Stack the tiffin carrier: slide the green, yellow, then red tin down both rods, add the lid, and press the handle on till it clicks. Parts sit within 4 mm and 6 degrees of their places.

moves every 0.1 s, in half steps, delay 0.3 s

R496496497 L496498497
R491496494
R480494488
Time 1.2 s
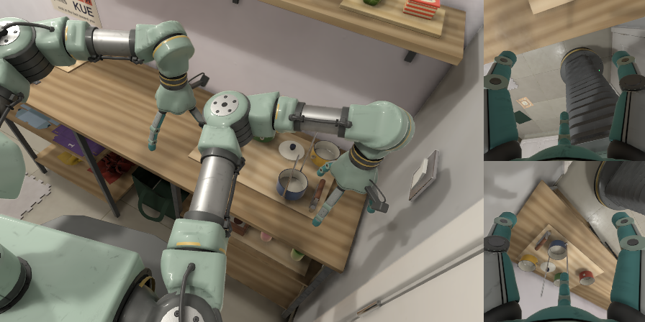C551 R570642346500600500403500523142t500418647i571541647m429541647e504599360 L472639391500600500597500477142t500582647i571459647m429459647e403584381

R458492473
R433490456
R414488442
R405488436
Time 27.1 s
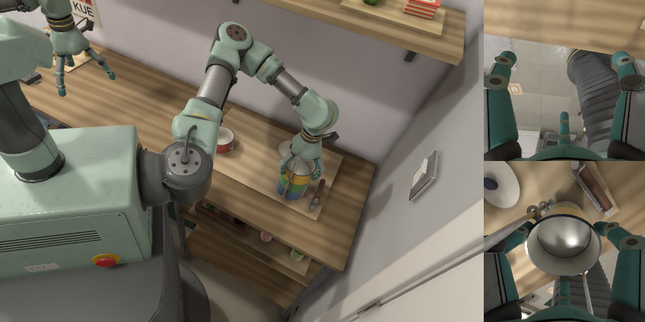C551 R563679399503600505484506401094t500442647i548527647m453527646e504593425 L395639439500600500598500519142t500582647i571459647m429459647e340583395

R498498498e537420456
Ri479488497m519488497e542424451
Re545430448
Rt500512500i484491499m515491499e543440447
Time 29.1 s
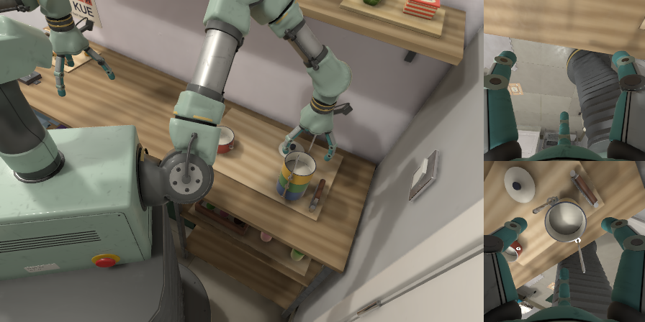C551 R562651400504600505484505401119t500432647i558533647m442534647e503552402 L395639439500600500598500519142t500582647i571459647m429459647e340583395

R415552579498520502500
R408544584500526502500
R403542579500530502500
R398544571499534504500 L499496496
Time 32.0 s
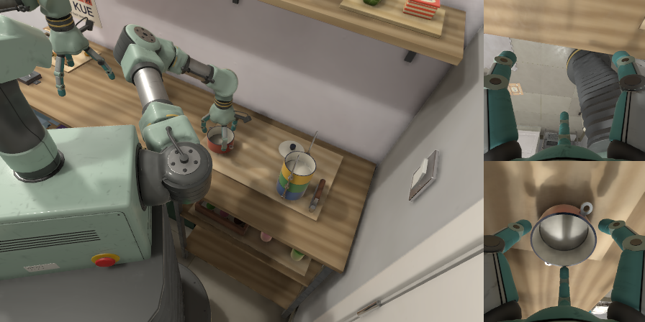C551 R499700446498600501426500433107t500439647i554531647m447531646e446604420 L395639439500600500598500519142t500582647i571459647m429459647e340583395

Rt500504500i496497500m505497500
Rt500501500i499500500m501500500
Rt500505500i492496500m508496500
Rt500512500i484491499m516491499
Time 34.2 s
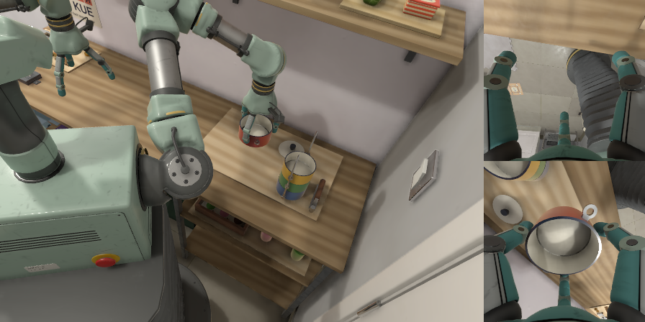C551 R529652413500600502400500504094t500442646i547527647m453527646e464567413 L395639439500600500598500519142t500582647i571459647m429459647e340583395

R614440458500552500500
R616466458498550500500
R608488460500544500500
R584500468500534500500
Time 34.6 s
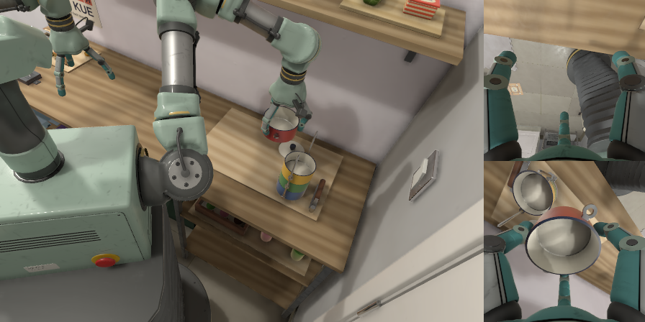C551 R546638405501600502406500534094t500442646i547527647m453527646e479559410 L395639439500600500598500519142t500582647i571459647m429459647e340583395

R556504476500524500500
R527500485
hold
R499496496500500498500
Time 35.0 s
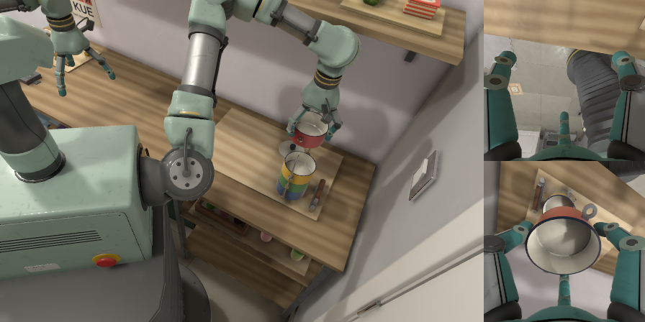C551 R561637400500600502415499553094t500442646i547527647m453527646e492561411 L395639439500600500598500518142t500582647i571459647m429459647e340583395

hold
R498498498
R498500498
R498510500
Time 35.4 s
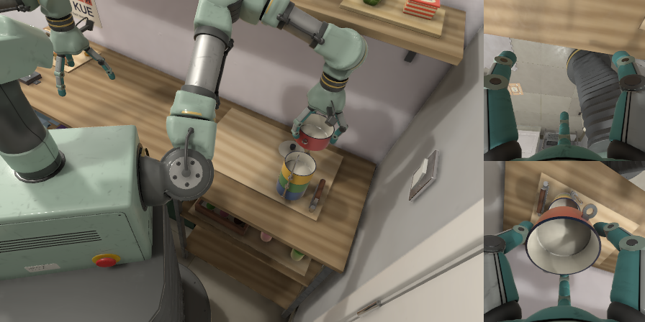C551 R563637399501600502417500556094t500442646i547527647m453527646e496562412 L395639439500600500598500519142t500582647i571459647m429459647e340583395

R496524501
R496546501i480487497m521487497
R498560500
R498560498e510536520
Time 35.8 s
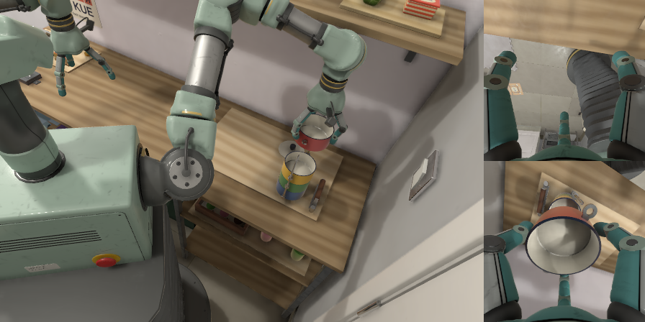C551 R563639399501600502417500556094t500442646i547527647m453527646e496563413 L395639439500600500598500519142t500582647i571459647m429459647e340583395

R498550498
R498538498
R498532498
R498546498
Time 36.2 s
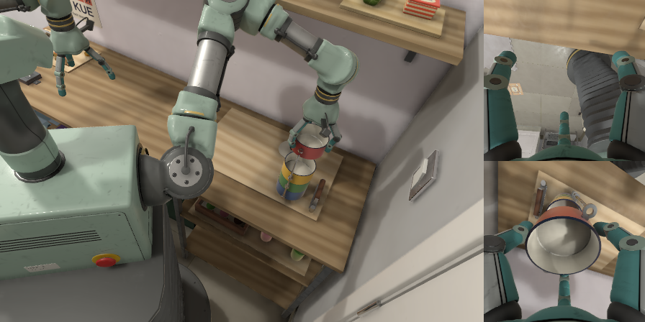C551 R563649400501600502417500556094t500442646i547527647m453527646e498569416 L395639439500600500598500519142t500582647i571459647m429459647e340583395

R498562498
R498568498
R498562498
R499546496
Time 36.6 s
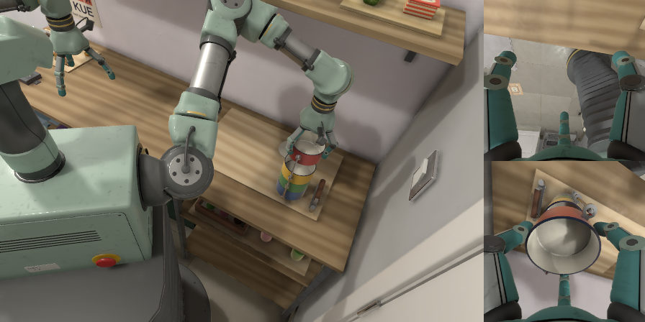C551 R563656400501600502417500556094t500442646i547527647m453527646e499572417 L395639439500600500598500519142t500582647i571459647m429459647e340583395

R499530496502500498500
hold
R496502497
hold
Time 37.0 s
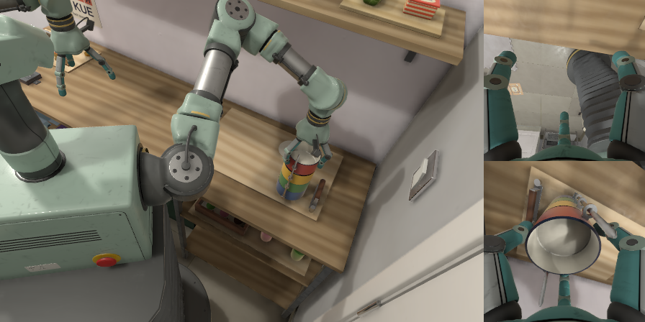C551 R563667400501600502417500556094t500442646i547527647m453527646e502581421 L395639439500600500598500518142t500582647i571459647m429459647e340583395

hold
hold
R500498498500500500500t500512500i485490499m515490499
Rt500504500i495497500m505497500
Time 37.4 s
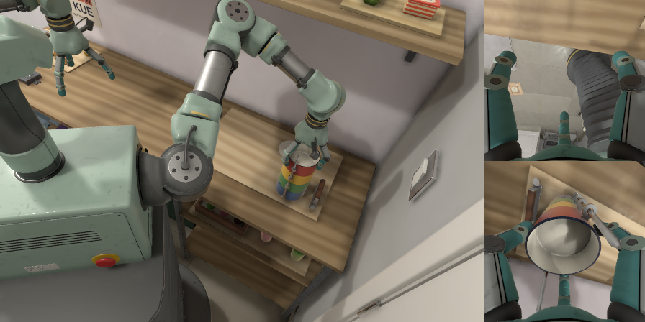C551 R563667400501600502417500556094t500442646i547527646m453527646e502581421 L395639439500600500598500519142t500582647i571459647m429459647e340583395

R498496498t500499500i501500500m499500500
R498494498t500498500i502501500m498501500
R498482498t500497500i503502500m497502500
R498466498t500496500i503502500m497502500
R498436498t500493500i508505500m492505500
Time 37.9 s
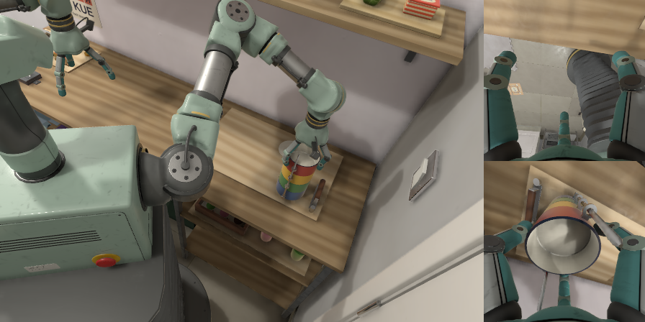C551 R563667400501600502417500556098t500440646i549528646m452527647e502581421 L395639439500600500598500518142t500582647i571459647m429459647e340583395

R496414497t500509500i496498500m504498500
R493410496500498500500t500517500i490494500m510494500
R486422499500494500500t500517500i490494500m510494500e470448478
R462450507500482500500t500509500i490494500m510494500
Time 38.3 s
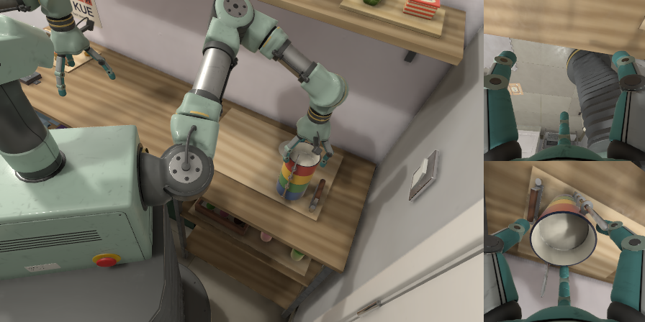C551 R563659400501600502417500556109t500436647i553531647m447530647e500576419 L395639439500600500598500519142t500582647i571459647m429459647e340583395

R435478518500468498500i490494500m510494500
R406504530499456496500i490494500m511494500
R390520541499448496500t500506500i489494500m511494500
R394532550499446496500t500512500i489494500m511494500
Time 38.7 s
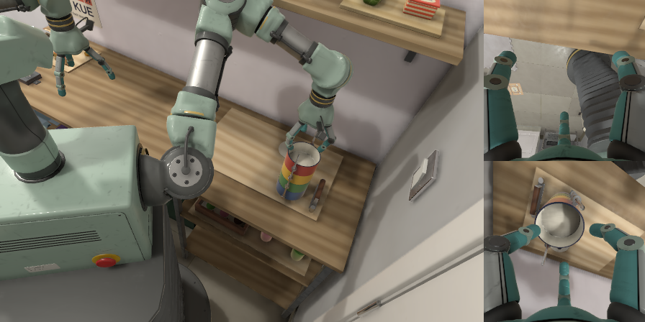C551 R558649401502600502413500549077t500453647i540523647m460523647e493567416 L395639439500600500598500519142t500582647i571459647m429459647e340583395

R415538559500448498500t500512500i489494500m510494500
R456550569500450498500t500512500i495497500m505497500e455534513
R495560578502452498500i496498500m504498500
R533562588502454498500t500504499i494497498m506497498
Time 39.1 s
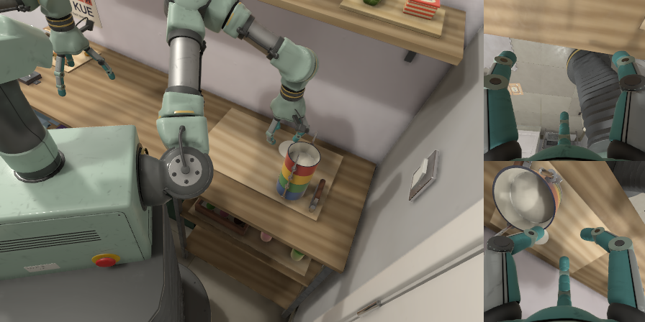C551 R542653408504600502403503524055t500460647i529517647m471517647e478568416 L395639439500600500598500519142t500582647i571459647m429459647e340583395

R561560594503456496500t500503500i498499500m502499500
R577552597503458496500t500504499i495497498m505497498
R586550592503458496500t500510497i490494496m510494496
R586560578502462498500t500501500i499499500m501500500
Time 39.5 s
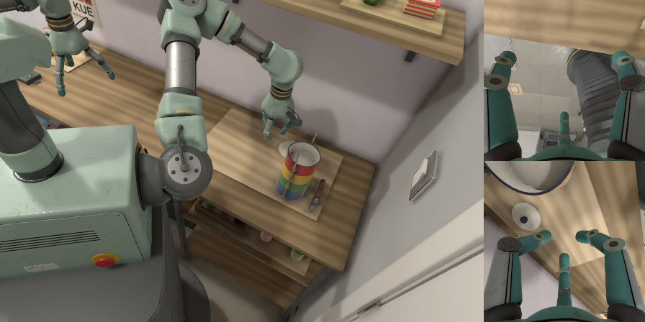C551 R543664424504600504400504492038t500470646i522513646m478513646e477577421 L395639439500600500598500518142t500582647i571459647m429459647e340583395

R586574562503466496500t500499501i504502502m496502502
R578588540503470496500e589576514
R567588523503476496500t500499501
R547572507502482498500m498501500
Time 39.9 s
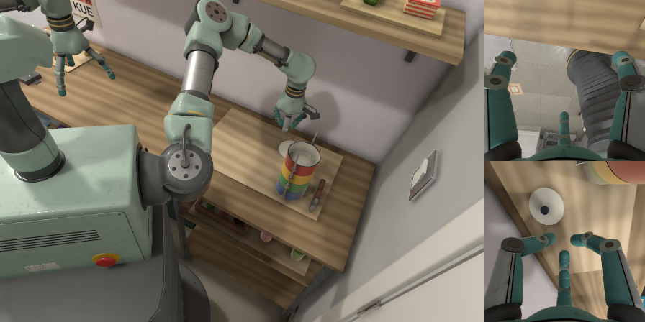C551 R556673438504600505404505471027t500475645i518510644m483510644e489584424 L395639439500600500598500519142t500582647i571459647m429459647e340583395

R529550500502490498500
R513526496502494498500
hold
hold
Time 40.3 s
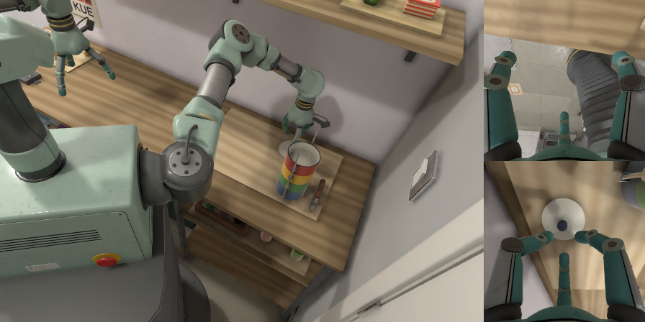C551 R568689442504600506410506458038t500473647i523513647m477513647e504597425 L395639439500600500598500519142t500582647i571459647m429459647e340583395

hold
hold
R500508498
R500522498t500504500i496498500m503498500
R500542500t500505500i495497500m504498500
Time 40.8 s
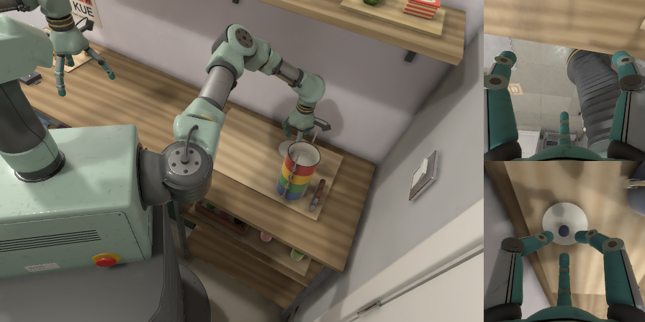C551 R568691442504600507410507457038t500473647i523513647m477513646e505599425 L395639439500600500598500519142t500582647i571459647m429459647e340583395

R500554500t500505500m504498500
R500552502502500500500t500504500i496498500m504498500
R500542502t500504499i495497498m505497499
R498524500t500501500i499499500m502499500
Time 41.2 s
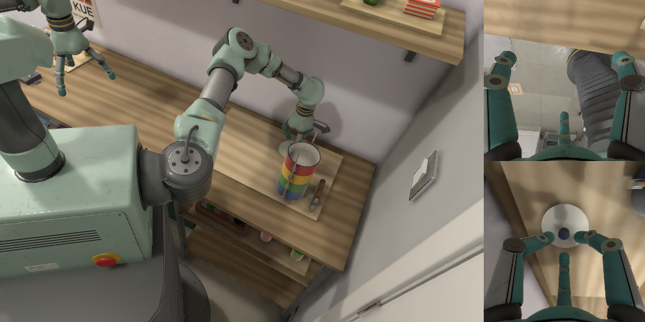C551 R569694442504600507410507457033t500476647i521512647m478512646e505601426 L395639439500600500598500519142t500582647i571459647m429459647e340583395

R498508498500500500500
hold
Rt500504500i497498500m503498500
Rt500505500i495498500m504498500
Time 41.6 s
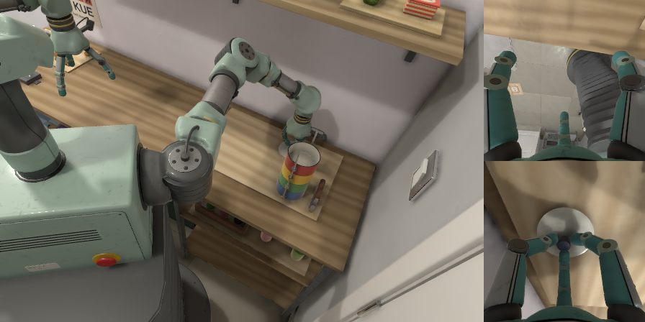C551 R569703443504600508410507457023t500480646i517509646m483510646e507608426 L395639439500600500598500518142t500582647i571459647m429459647e340583395

Rt500505500
Rt500499500i498499500m499500500
Rt500505498i494496497m506496497
Rt500510495i488493493m512492493
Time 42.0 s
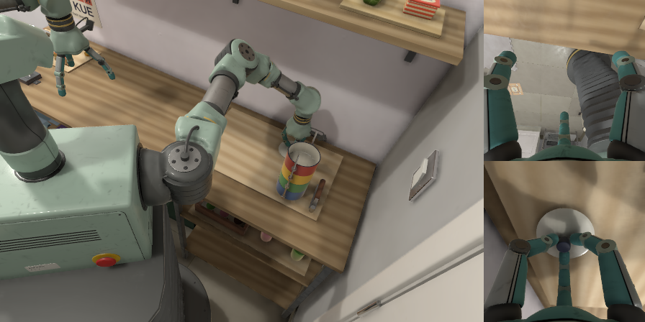C551 R569703443504600507410507457019t500482647i515509647m484509647e507608426 L395639439500600500598500519142t500582647i571459647m429459647e340583395

R498496498t500514493i484490490m517490490
R498484498
R495466497i485491491m516491491
R480436498
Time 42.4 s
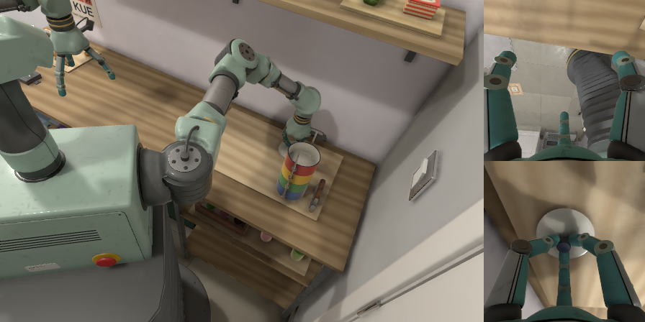C551 R569703443504600507410507457017t500483646i514508646m485508646e507608426 L395639439500600500598500519142t500582647i571459647m429459647e340583395

R461412500
R435396499
R418392494e418412494
R409394476
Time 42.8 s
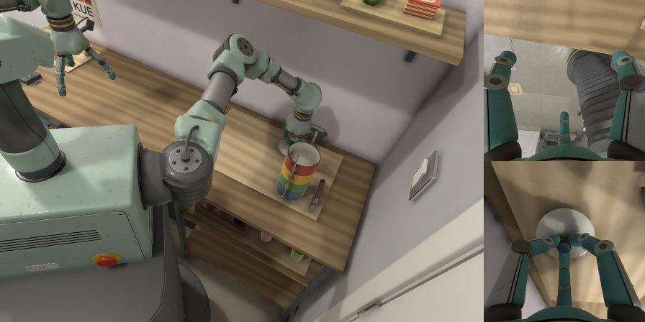C551 R566695443504600508410507457016t500484646i513508646m485509646e503602426 L395639439500600500598500519142t500582647i571459647m429459647e340583395

R413398454
R420406429
R426414412
R434420401
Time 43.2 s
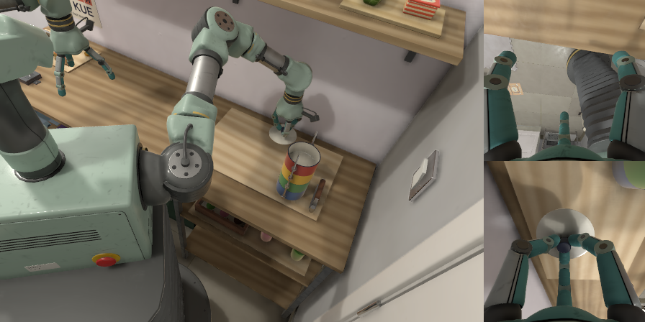C551 R552677441504600508410507457016t500484646i513508646m485509646e489585424 L395639439500600500598500519142t500582647i571459647m429459647e340583395

R441422395
R458414396
R477406402
R506394418e498416436
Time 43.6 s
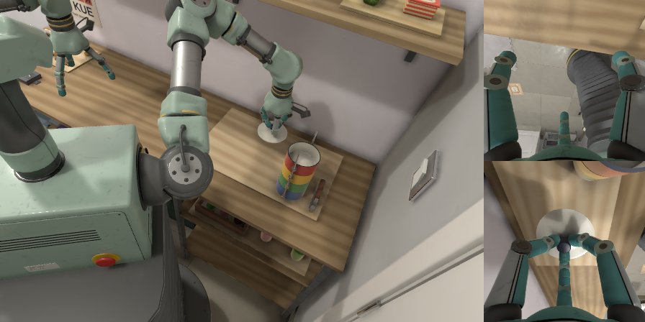C551 R540663425504600508410507457016t500484646i513508646m485509646e477570417 L395639439500600500598500518142t500582647i571459647m429459647e340583395

R534390431e520420439
R567402442
R589424444
R602456447
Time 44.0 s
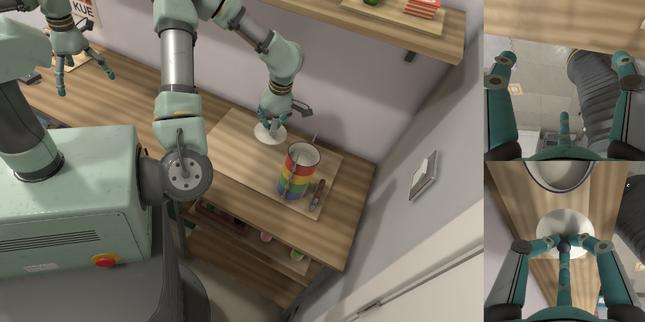C551 R538649412504600508410507457016t500484646i513508646m485509646e474558409 L395639439500600500598500519142t500582647i571459647m429459647e340583395

R605482452
R587498464
R560504475
R529502485
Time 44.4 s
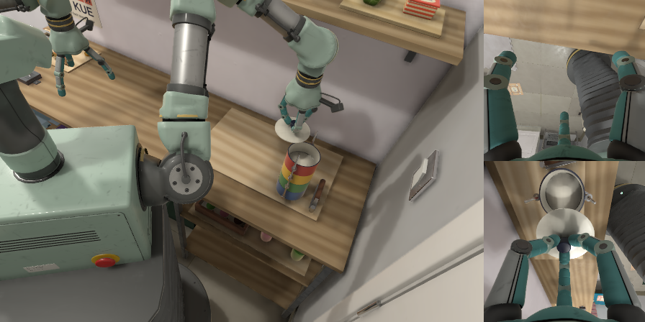C551 R555637402504600508410506457016t500484646i513508646m485509646e490548400 L395639439500600500598500519142t500582647i571459647m429459647e340583395

hold
hold
hold
hold
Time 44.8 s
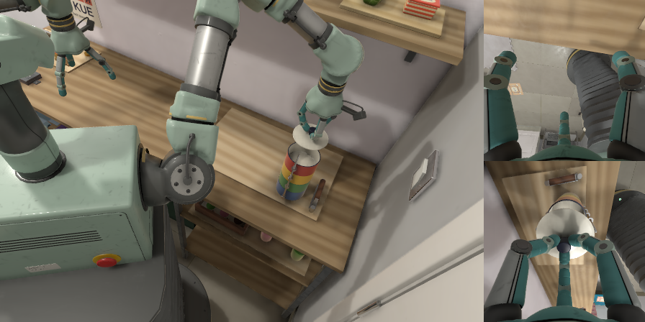C551 R563638399504600507410506457016t500484646i513508646m485509646e498548399 L395639439500600500598500519142t500582647i571459647m429459647e340583395

R500508498
R502518500498500500500
R502538500
R500554500498500502500
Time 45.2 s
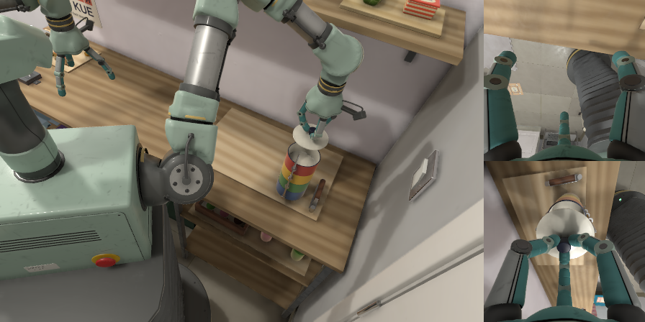C551 R563638399504600507410507457016t500484646i513508646m485509646e498548399 L395639439500600500598500519142t500582647i571459647m429459647e340583395

R500566498
R498568498
R499556496
R499542496
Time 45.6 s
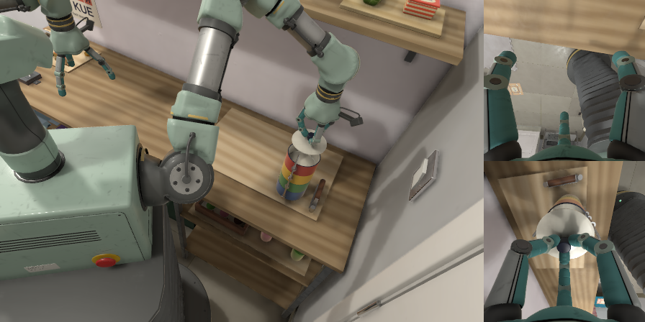C551 R564647399503600506410505457016t500484646i513508646m485509646e502552403 L395639439500600500598500518142t500582647i571459647m429459647e340583395

R499528496e511514508
R498518498e507510505
R498508498e503506505
Re499504504
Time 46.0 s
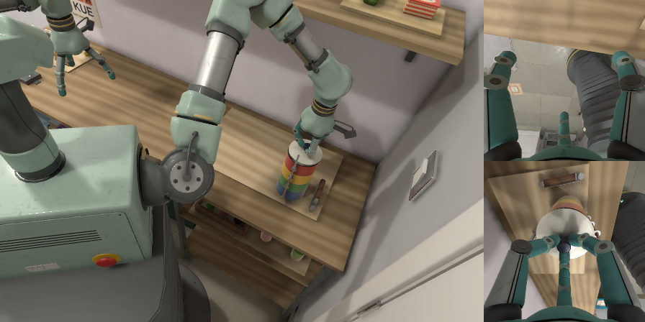C551 R564656399503600506410505457016t500484646i513508646m485509646e505556405 L395639439500600500598500519142t500582647i571459647m429459647e340583395

hold
hold
Rt500509496i488494493m512492494
Rt500503499i496498498m504497498
R498496498t500499500i501500500m499500500
